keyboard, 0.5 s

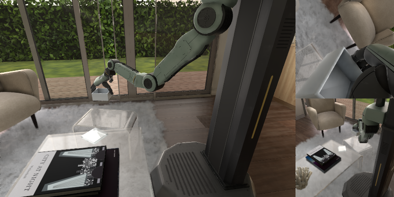R -341 448 1147, 3 94 34, -100 2 6, 115, tips 20 -10 147, 27 132 145, 6 125 150, -16 125 145. Camera 1003, 0 40 92, 100 1 0

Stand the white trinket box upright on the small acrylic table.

> d1 f1 w24 e3 x10
